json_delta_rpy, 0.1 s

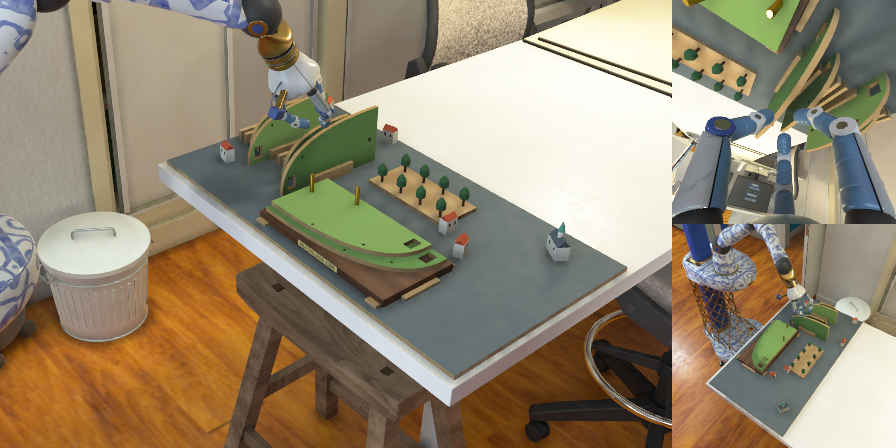R 725 -106 146, 50 2 -87, -2 100 1, 28, tips 0 -22 146, 19 11 147, -19 11 146. Base. Camera -175 -1209 864, 55 63 -55, 77 -64 4

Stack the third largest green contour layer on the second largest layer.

{"arm": {"position": {"x": 1.4, "y": -0.2, "z": -3.1}}}
